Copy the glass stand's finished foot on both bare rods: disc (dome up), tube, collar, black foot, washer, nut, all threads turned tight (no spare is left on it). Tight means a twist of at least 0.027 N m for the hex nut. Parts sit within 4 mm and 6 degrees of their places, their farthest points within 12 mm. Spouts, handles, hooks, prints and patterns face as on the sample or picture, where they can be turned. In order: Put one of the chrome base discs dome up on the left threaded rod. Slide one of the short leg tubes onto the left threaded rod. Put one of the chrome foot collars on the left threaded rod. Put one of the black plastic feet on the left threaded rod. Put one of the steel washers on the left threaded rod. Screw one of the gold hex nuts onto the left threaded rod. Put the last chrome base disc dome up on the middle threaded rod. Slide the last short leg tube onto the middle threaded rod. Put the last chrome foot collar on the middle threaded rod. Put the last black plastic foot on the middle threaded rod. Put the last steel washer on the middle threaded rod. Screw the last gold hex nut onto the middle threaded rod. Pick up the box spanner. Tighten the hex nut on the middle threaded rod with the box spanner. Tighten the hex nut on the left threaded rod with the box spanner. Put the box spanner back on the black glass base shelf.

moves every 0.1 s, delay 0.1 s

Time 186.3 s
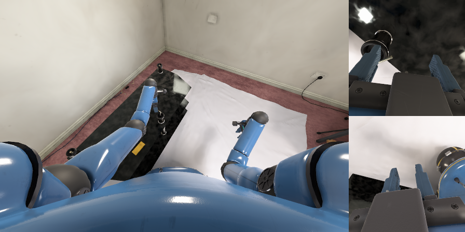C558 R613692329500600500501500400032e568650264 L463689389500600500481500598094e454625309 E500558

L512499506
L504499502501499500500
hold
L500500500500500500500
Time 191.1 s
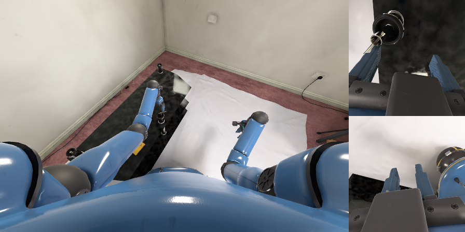C558 R613692329500600500501500400032e568650264 L467689382500600500415499552094e456631303 E500558

L494500475500495500500
L496499486
L501497498
L510493499
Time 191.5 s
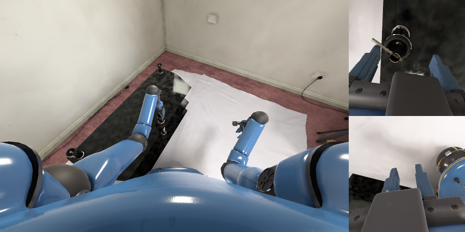C558 R613692329500600500501500400032e568650265 L467689373500600501412499547094e455638294 E500558

L516491495
L511493495
L503497498
hold
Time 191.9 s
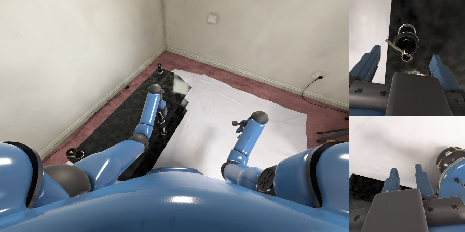C558 R613692329499600500501500400032e568650265 L472686372500600501412499547094e457638294 E500559

L500500500500499500460
L500500500500499500460
L500500500500500500460
hold
